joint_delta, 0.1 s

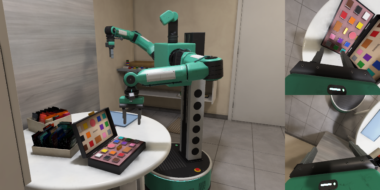R joints 140 63 -118 114 -64 97 -132, 468 -338 1107, 0 0 -100, 0 100 0, 110. L joints 96 87 -102 103 -94 83 85, 480 579 867, 3 5 -100, 93 -37 1, 58. Torso joints 554. Base. Camera 665 1563 1258, -23 -94 -25, -97 24 -1

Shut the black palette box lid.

L513477521489496542604500 B500500500
